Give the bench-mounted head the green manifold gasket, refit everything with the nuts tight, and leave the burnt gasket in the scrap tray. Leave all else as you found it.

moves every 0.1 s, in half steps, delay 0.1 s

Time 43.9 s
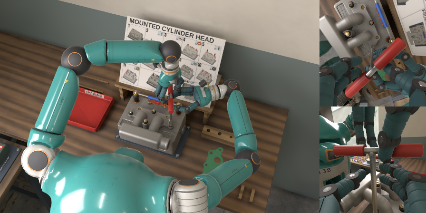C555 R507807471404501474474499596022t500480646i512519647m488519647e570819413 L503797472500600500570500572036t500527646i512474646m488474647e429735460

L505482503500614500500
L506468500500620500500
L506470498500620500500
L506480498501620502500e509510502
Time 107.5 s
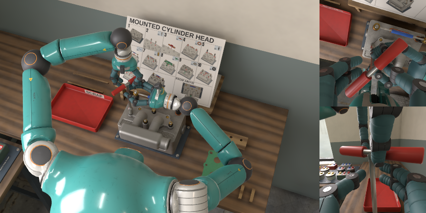C555 R466808486405500532532500595022t500480646i512519647m488519647e564830411 L463798487500600500600500506037t500528645i512474647m488474647e390751472

L495498497499378498500
L495502495499378498500
L496500495500378500500
L498498494500380500500e497474488
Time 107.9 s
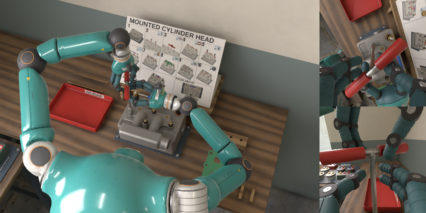C555 R466808486405500532532500595022t500480646i512519647m488519647e564830411 L462798487500600500556500583037t500528645i512474647m488474647e389747471

L498500494500380500500
L498500494500380500500
L502498493500380500500t500499500
L503500495500380500500
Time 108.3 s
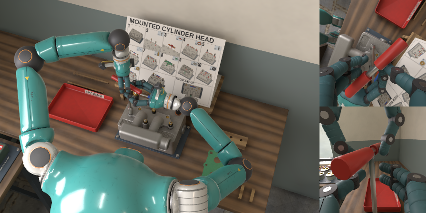C555 R466808486405500532532500595022t500480646i512519647m488519647e564830411 L461798485500600500470500596037t500528645i512474647m488474647e389742468

L505500495499380498500e504474486
L505500495499378498500
L503500497500406500500
L502502499500452500500
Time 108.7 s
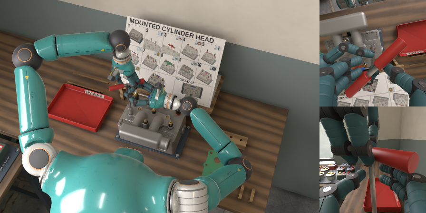C555 R466808486405500532532500595022t500480646i512519647m488519647e564830411 L462797484500600500408500539036t500527645i512474647m488474647e390737466

hold
hold
hold
L498498501500550500500
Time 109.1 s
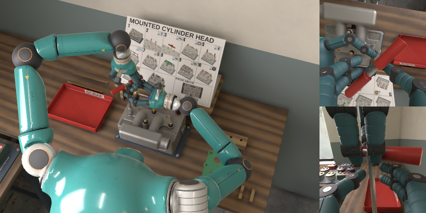C555 R466808486405500532532500595022t500480646i512519647m488519647e564830411 L463797484500600500404500528036t500527645i512474647m488474647e390737465

L495494504500600500500
L495480505501620502500
L495468505501622502500
L497470505500622500500e501506504
